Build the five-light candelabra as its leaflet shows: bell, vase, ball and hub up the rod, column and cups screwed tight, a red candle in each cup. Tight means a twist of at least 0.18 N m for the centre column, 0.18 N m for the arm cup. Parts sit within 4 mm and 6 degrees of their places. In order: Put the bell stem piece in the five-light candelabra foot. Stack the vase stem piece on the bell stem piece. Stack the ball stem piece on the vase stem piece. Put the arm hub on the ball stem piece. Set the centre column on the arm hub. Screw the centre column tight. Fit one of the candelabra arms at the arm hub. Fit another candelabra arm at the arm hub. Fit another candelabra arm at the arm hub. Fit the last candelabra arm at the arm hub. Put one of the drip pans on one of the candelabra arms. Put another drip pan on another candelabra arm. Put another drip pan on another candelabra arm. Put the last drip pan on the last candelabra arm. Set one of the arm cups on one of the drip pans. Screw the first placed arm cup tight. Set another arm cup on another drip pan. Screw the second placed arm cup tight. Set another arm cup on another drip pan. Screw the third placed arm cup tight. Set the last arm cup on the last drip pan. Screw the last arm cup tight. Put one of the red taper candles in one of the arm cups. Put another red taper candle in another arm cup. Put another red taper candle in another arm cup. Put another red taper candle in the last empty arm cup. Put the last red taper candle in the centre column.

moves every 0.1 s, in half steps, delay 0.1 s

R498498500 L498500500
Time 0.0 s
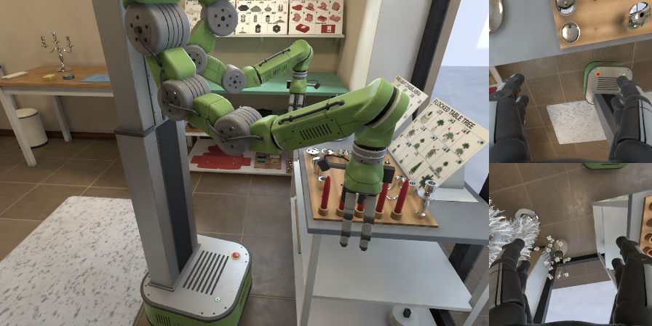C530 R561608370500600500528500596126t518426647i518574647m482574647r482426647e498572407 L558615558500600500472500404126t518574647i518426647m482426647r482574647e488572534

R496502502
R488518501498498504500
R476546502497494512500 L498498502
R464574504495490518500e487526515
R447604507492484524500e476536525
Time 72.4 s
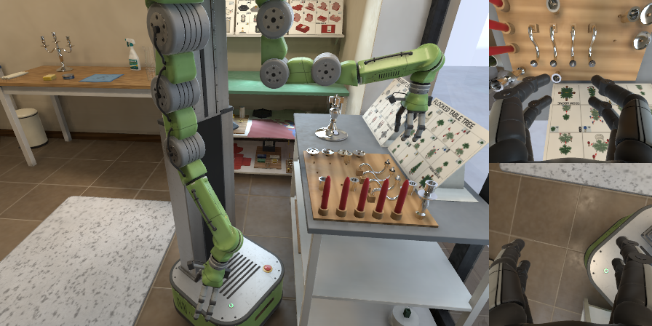C530 R465722406462592487485508599126t518426647i518574647m482574647r482426647e456602444 L645610485499600501512499599058t519537647i518463647m482463647r482537647e571557502

L509528388
L509530388498498498500
L507534390498496498500
L507536396
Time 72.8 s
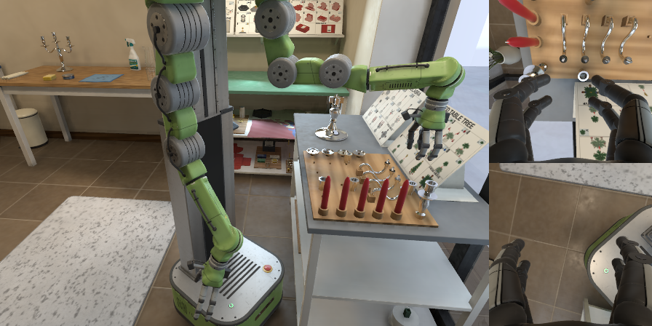C530 R465722406462592487485508599126t518426647i518574647m482574647r482426647e456602444 L647617461499600501509499600058t519537647i518463647m482463647r482537647e576556491

L504536412498498498500
L502530432
L500518464
L501504490
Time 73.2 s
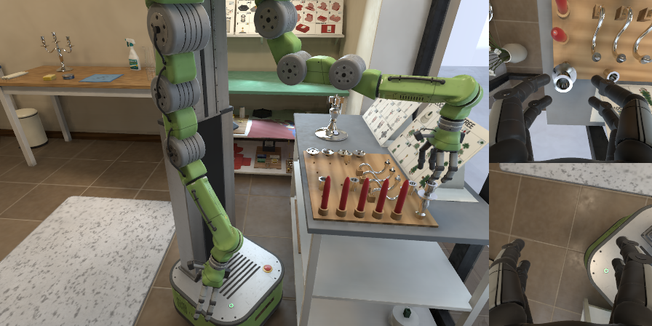C530 R465723405462592487485508599126t518426647i518574647m482574647r482426647e456602444 L648624442499600501507499600058t519537647i518463647m482463647r482537647e582554481

hold
hold
L498498502
hold
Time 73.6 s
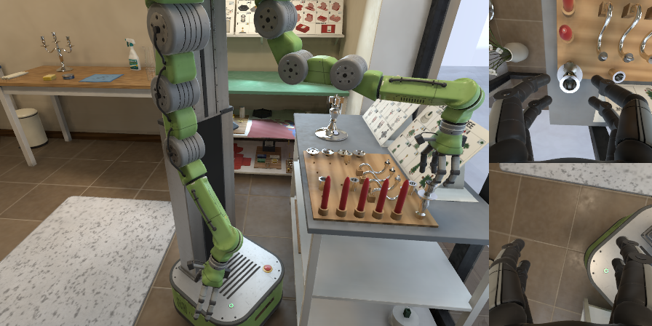C530 R465722406462592487485508599126t518426647i518574647m482574647r482426647e456602444 L648625441500600500508500600058t519537647i518463647m482463647r482537647e582555480

L498504500
L498516500
L498532500
L498546502
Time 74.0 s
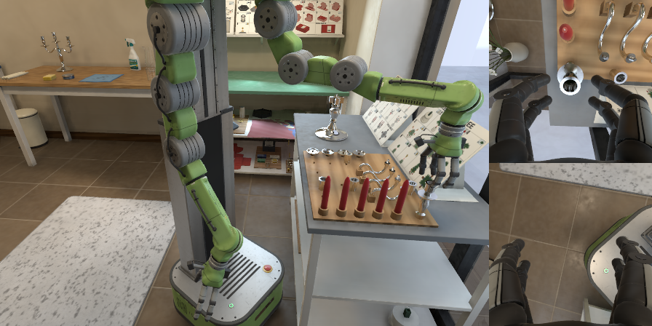C530 R465722406462592487485508599126t518426647i518574647m482574647r482426647e456602444 L648627441500600500507500600058t519537647i518463647m482463647r482537647e582555480

L500552502
L500552500500498500500
L498544500t500494500i500506500m500506500r500494500
L498532500t500489500i500511500m500511500r500489500
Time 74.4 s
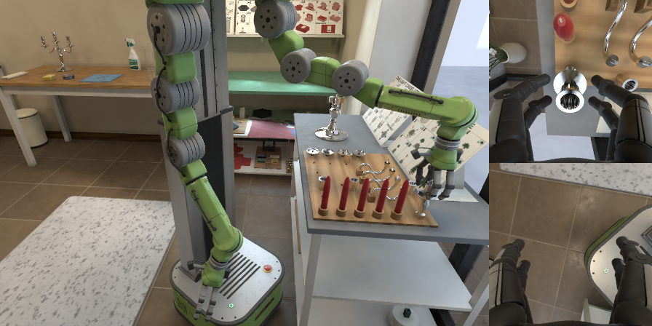C530 R465722406462592487485508599126t518426647i518574647m482574647r482426647e456602444 L648638441499600500507500600058t519537647i518463647m482463647r482537647e584558479

L498518502t500488500i500512500m500512500r500488500
Lt500496500i500504500m500504500r500496500
Lt500497498i500506498m500506498r500494498
Lt500491497i500514496m500513496r500487496
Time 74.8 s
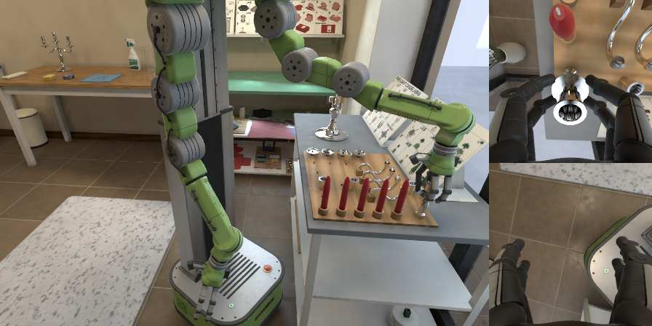C530 R465722406462592487485508599126t518426647i518574647m482574647r482426647e456602444 L648642441500600500507500600042t519528647i518470647m482471647r482529647e584560479

Lt500486496i500520494m500520494r500481494
hold
Lm500518495
Lt499491497i500515496m500514496r500486496
Lt499493498i500512497m500511497r500489497
hold
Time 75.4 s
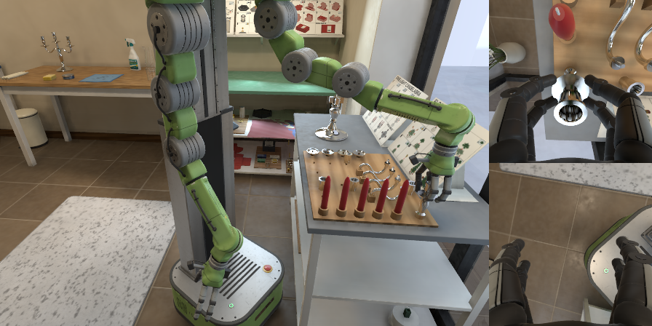C530 R465722406462592487485508599126t518426647i518574647m482574647r482426647e456602444 L648642441500600500507500600039t519527646i518473646m482473646r482527646e584560479

Lt500491498i500513497m500512497r500488497
L498484502500498500500t500489497i500516496m500515496r500484496
L498456504500494500500t500488497i500518495m500517495r500482495
L505428516498480500500e493484514
L512410537500458500500e497488522
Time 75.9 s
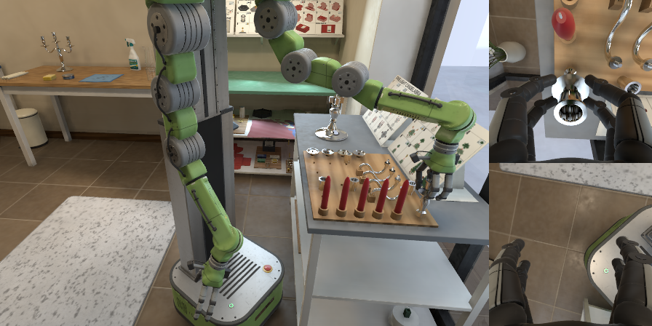C530 R465722406462592487485508599126t518426647i518574647m482574647r482426647e456602444 L648638441500600500505500600038t519527646i518473646m482473646r482527646e583559479

L520408557500442500500e502484530
Re504498494 L527416576500438500500e510472535
L534430590500438502500e515468539
L538442599502436502500e521480541
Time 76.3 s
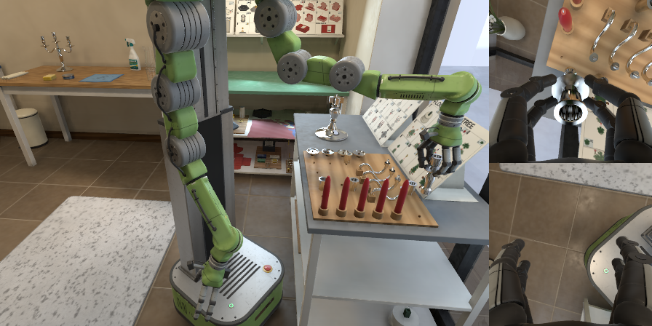C530 R465722406462592487485508599126t518426647i518574647m482574647r482426647e457601443 L652621451501600499470501595038t519527646i518473646m482473646r482527646e583556485

L537452603502436502500
L537462605500438500500
L539468607500438500500e525482546
L537474609500438500500e529488544
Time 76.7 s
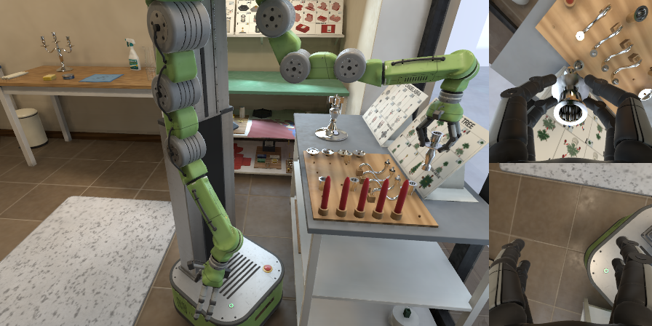C530 R465722406462592487485508599126t518426647i518574647m482574647r482426647e457601443 L661611472500600499431500572038t519527646i518473646m482473646r482527646e587551495

L537478609502438500500e529484546
L537480609502438500500e531478546
L535484609502440500500e531484546
Re502498498 L533484608500440498500e531484550
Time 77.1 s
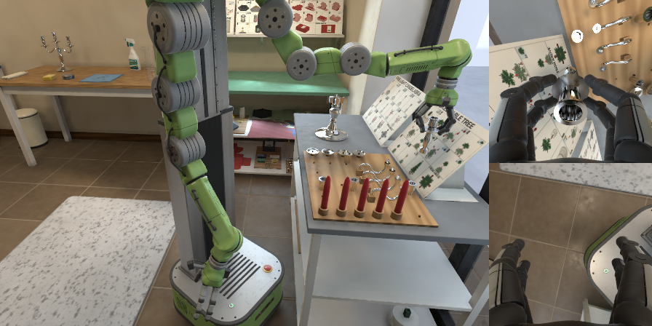C530 R465722406462592487485508599126t518426647i518574647m482574647r482426647e456602444 L669607494499600500406500535038t519527646i518473646m482473646r482527646e593548504

L531482610500438498500e529482550
L529480610500438498500e531478552
Re502500498 L521484612502438500500e527478554
L513480613502440498500e520478555
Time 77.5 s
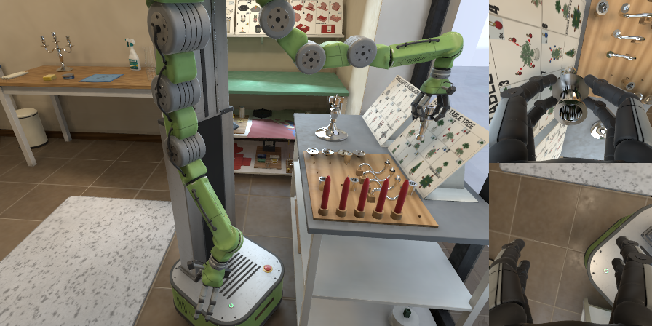C530 R465722406462592487485508599126t518426647i518574647m482574647r482426647e456602444 L676604517499600499400499491038t519527646i518473646m482473646r482527646e599544515

L503480612502440498500e510484555
L489480612500438498500e500488556
L473476610500438498500e489490553
L457474605500440500500e477502551
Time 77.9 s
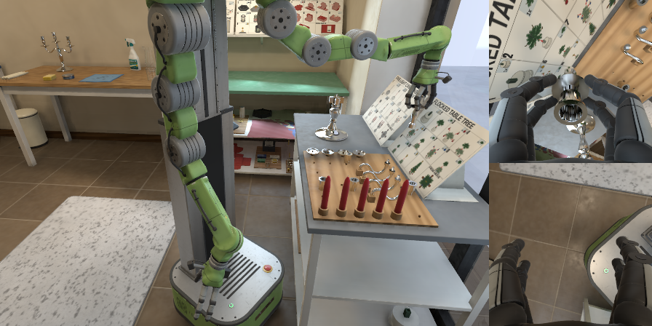C530 R465722406462592487485508599126t518426647i518574647m482574647r482426647e456602444 L678601541500600500414499448038t519527646i518473646m482473646r482527646e602540527

L443476599502440500500e467518546
L432474592502438500500e457520539
Re504498496 L424474585500438500500e452508537
L419474581500438500500
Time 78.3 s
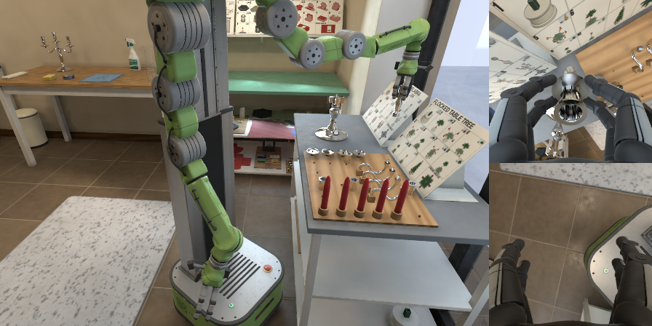C530 R465722406462592487485508599126t518426647i518574647m482574647r482426647e457601443 L668596562500600500445500416038t519527646i518473646m482473646r482527646e595542537

L415474577500438502500
L411474574500438502500
L411474574500440502500e450504529
L409474574500440502500e452506529
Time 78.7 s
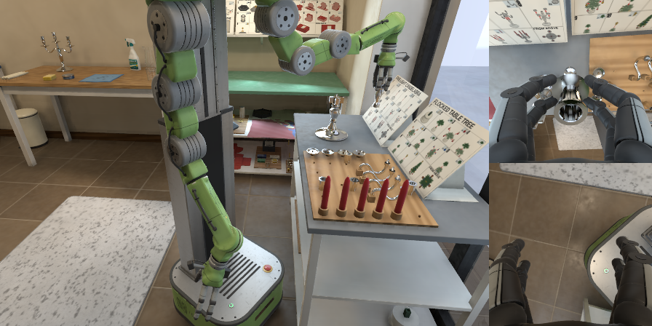C530 R465722406462592487485508599126t518426647i518574647m482574647r482426647e457601443 L651591579501600500487500401038t519527646i518473646m482473646r482527646e583542543

L409474572500438502500
L409474570500438502500e454490527
L409476570500438502500e458494527
L409474570500440502500t499488496i501518494m501517495r501483495
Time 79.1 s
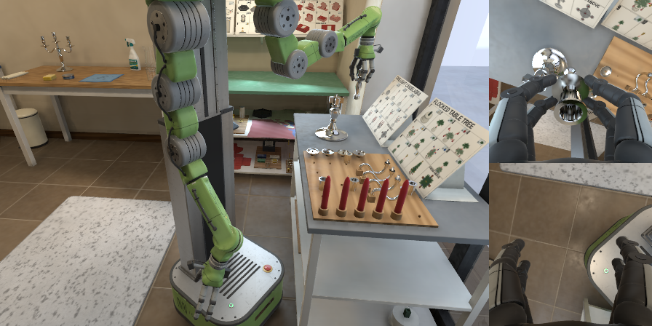C530 R465722406462592487485508599126t518426647i518574647m482574647r482426647e457601443 L633586594501600500531500405038t519527646i518473646m482473646r482527646e573542549

L418476563500446500500
L430480554500452500500i501518495m501517495r501483495e471490522
L452486535500468502500i501518495m501517495r501483495e485500519
L477492515500486502500i501518495m501517495r501483495
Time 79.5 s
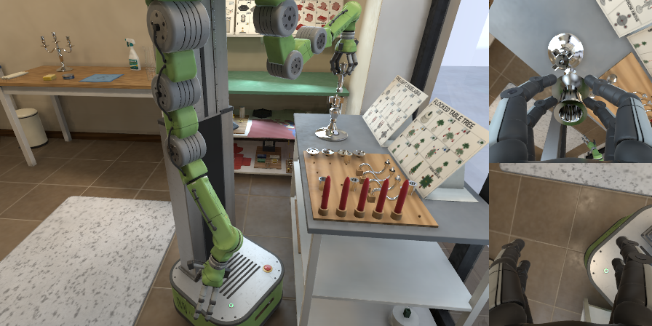C530 R465722406462592487485508599126t518426647i518574647m482574647r482426647e457601443 L616582608501600500566500425038t519527646i518473646m482473646r482527646e565540553

Li501518495m501517495r501483495
Li501518495m501517495r501483495
Li501518495m501517495r501483495
Li501518495m501517495r501483495
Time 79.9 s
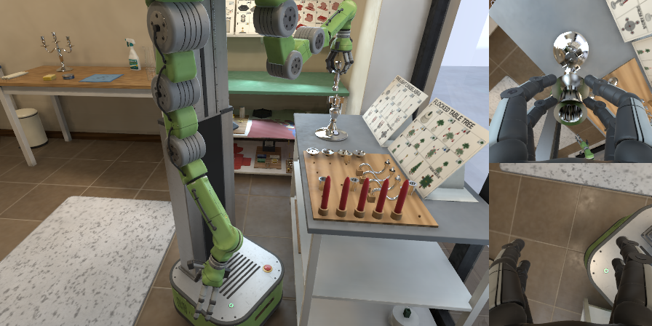C530 R465722406462592487485508599126t518426647i518574647m482574647r482426647e456602443 L613582610500600500571500429038t519527646i518473646m482473646r482527646e564540555

L500498502i501518495m501517495r501483495
L511504511i501518495m501517495r501483495
L521514519i501518495m501517495r501483495
L521522517i501518495m501517495r501483495
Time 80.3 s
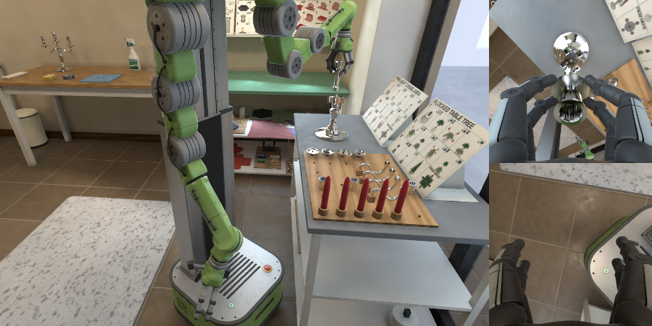C530 R465722406462592487485508599126t518426647i518574647m482574647r482426647e457602443 L614582611500600500570500429038t519527646i518473646m482473646r482527646e565540556

L513524511502500498500i501518495m501517495r501483495
L506514504i501518495m501517495r501483495
Li501518495m501517495r501483495
Li501518495m501517495r501483495
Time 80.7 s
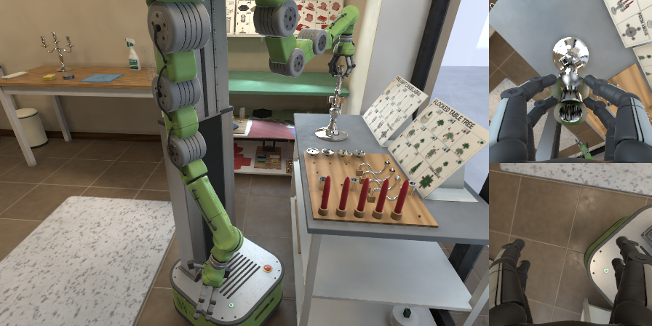C530 R465722406462592487485508599126t518426647i518574647m482574647r482426647e457602443 L618587614500600500571500429038t519527646i518473646m482473646r482527646e567542558

Li501518495m501517495r501483495
Li501518495m501517495r501483495
L498502498i501518495m501517495r501483495
L498504498i501518495m501517495r501483495
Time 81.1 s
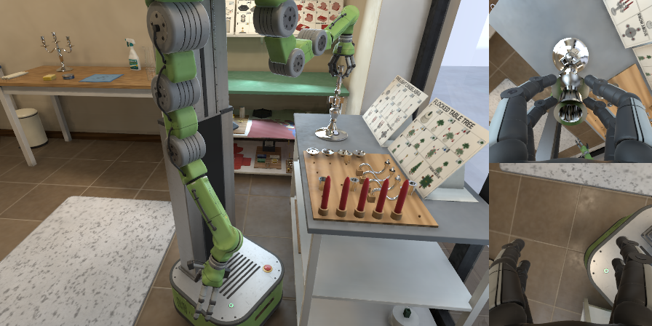C530 R465722406462592487485508599126t518426647i518574647m482574647r482426647e457602443 L618587614500600500571500429038t519527646i518473646m482473646r482527646e567542558

L498512496i501518495m502517495r502483495
L498518498i502518495m502517495r502483495
L498514498i502518495m502517495r502483495
Li502518495m502517495r502483495
